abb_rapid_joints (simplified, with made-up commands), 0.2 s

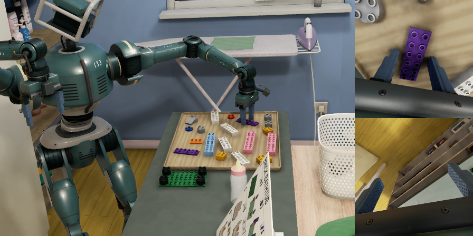R joints -31 139 50 93 130 -94 18, 433 -250 325, 1 0 -100, -35 94 -1, 110. L joints 90 96 -103 85 -89 78 9, 318 614 22, 0 -1 -100, 34 -94 0, 50. Torso joints 367. Base. Camera 1961 -648 945, -80 45 -40, 52 85 -7
T_ROB_R: MoveAbsJ [-31.2,138.9,50.2,93.2,130.2,-93.5,17.6], v10, fine, tool0;
T_ROB_R: g_MoveTo 110.0;
T_ROB_L: MoveAbsJ [90.1,96.4,-102.7,85.4,-88.7,77.7,8.7], v10, fine, tool0;
T_ROB_L: g_MoveTo 50.0;
Set_torso [367.0];
Set_base [0.0,0.0,0.0];

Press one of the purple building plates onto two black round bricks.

T_ROB_L: MoveAbsJ [89.8,96.3,-102.9,85.3,-88.6,77.1,8.7], v20, fine, tool0;
